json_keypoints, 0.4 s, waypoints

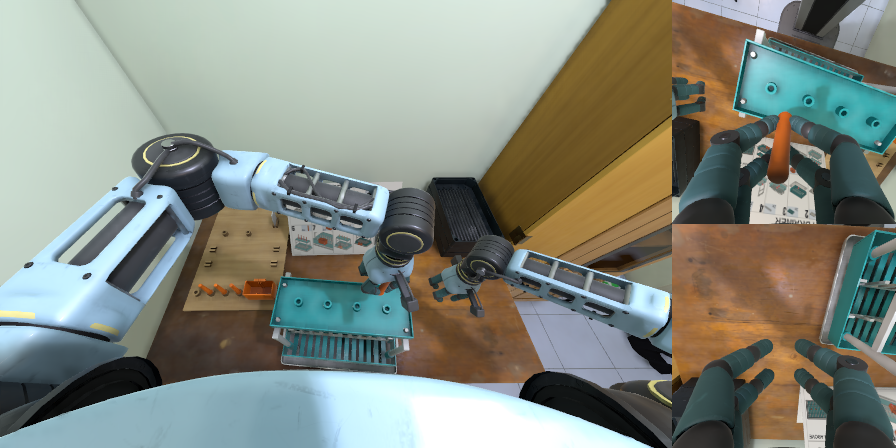R 334 -300 208, 0 0 -100, -9 100 0, 22, tips 19 -19 131, 19 19 131, -19 19 131, -19 -19 131. L 298 -87 373, 0 1 -100, -27 96 1, 7, tips 19 12 130, 19 -11 131, -19 -6 130, -19 3 131. Base. Camera 125 -1 836, 57 2 -82, 3 -100 0
{"right": {"points": [333.3, -300.4, 328.4, 335.4, -321.2, 208.5, 331.7, -279.6, 208.4], "thumb": [18.6, -19.0, 131.1], "index": [18.6, 18.9, 130.9], "middle": [-18.6, 19.2, 130.9], "ring": [-18.6, -18.9, 130.8]}, "left": {"points": [297.6, -87.9, 493.3, 294.1, -73.9, 373.4, 301.2, -99.6, 373.2], "thumb": [18.6, 11.6, 129.6], "index": [18.6, -11.2, 131.1], "middle": [-18.6, -5.6, 130.2], "ring": [-18.6, 3.3, 130.6]}, "base": [0.0, 0.0, 0.000]}

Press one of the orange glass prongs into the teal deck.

{"right": {"points": [333.5, -299.8, 328.6, 335.6, -320.8, 208.6, 331.9, -279.0, 208.5], "thumb": [18.6, -19.0, 130.3], "index": [18.6, 19.6, 130.9], "middle": [-18.6, 19.4, 130.9], "ring": [-18.6, -19.7, 130.8]}, "left": {"points": [282.7, -116.0, 446.9, 280.5, -106.0, 327.0, 284.8, -125.5, 326.9], "thumb": [18.6, -19.4, 109.5], "index": [18.6, 35.8, 88.0], "middle": [-18.6, 36.3, 89.3], "ring": [-18.6, -39.4, 86.6]}, "base": [-0.1, 0.1, 0.000]}
